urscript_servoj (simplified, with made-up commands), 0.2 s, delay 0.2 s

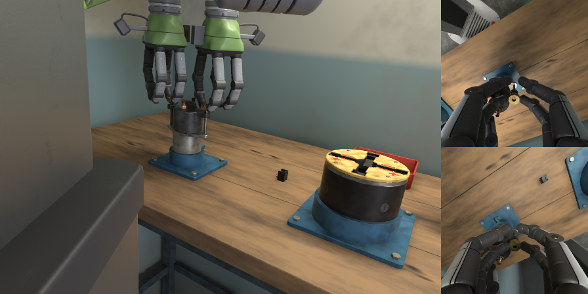R joints -12 -24 69 62 129 136 -72, 448 -120 139, -1 0 -100, -84 -54 1, 7, tips 19 -12 145, 18 12 145, -18 17 146, -18 -17 146. L joints -28 3 39 69 57 -144 -62, 471 -14 139, 0 0 -100, 84 54 0, 10, tips 19 13 145, 18 -12 145, -18 -17 147, -18 17 146. Torso joints 781. Camera -175 -173 274, 94 6 -34, 9 -99 7
right: servoj([-0.2098, -0.4265, 1.1983, 1.0897, 2.2462, 2.3800, -1.2520])
right: rq_move(240)
right: set_thumb([0.019, -0.012, 0.145])
right: set_index([0.018, 0.012, 0.145])
right: set_middle([-0.018, 0.017, 0.146])
right: set_ring([-0.018, -0.017, 0.146])
left: servoj([-0.4972, 0.0453, 0.6769, 1.2128, 1.0000, -2.5206, -1.0786])
left: rq_move(235)
left: set_thumb([0.019, 0.013, 0.145])
left: set_index([0.018, -0.012, 0.145])
left: set_middle([-0.018, -0.017, 0.147])
left: set_ring([-0.018, 0.017, 0.146])
set_torso([0.781])

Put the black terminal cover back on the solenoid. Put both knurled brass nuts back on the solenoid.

right: servoj([-0.2094, -0.4245, 1.1930, 1.0917, 2.2505, 2.3745, -1.2481])
right: rq_move(255)
right: set_thumb([0.019, -0.009, 0.144])
right: set_index([0.018, 0.008, 0.144])
right: set_middle([-0.018, 0.008, 0.144])
right: set_ring([-0.018, -0.009, 0.143])
left: servoj([-0.4971, 0.0467, 0.6707, 1.2153, 0.9930, -2.5123, -1.0848])
left: rq_move(255)
left: set_thumb([0.019, 0.008, 0.143])
left: set_index([0.018, -0.007, 0.142])
left: set_middle([-0.018, -0.004, 0.142])
left: set_ring([-0.018, 0.004, 0.141])
